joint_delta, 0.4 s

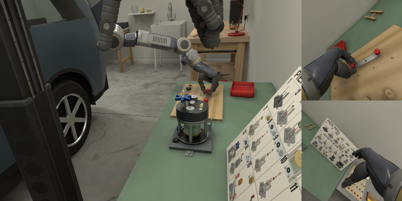R joints 93 49 -53 120 60 -100 1, 369 -392 1248, 0 0 -100, 100 0 0, 96, tips 15 -12 123, 21 106 124, 4 106 125, -13 107 122, -28 104 102. L joints 47 22 -42 56 39 -40 -38, 542 306 884, 3 -1 -100, -98 22 -3, 7, tips 14 -33 124, 24 -55 126, 6 -55 125, -10 -43 56, -22 -42 51. Torso joints 817. Base. Camera 389 -649 1288, -11 90 -42, 99 8 -8

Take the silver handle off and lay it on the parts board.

L498499500497501504499493t502483494i497511495m499507497r500500500l501501500 B500500500
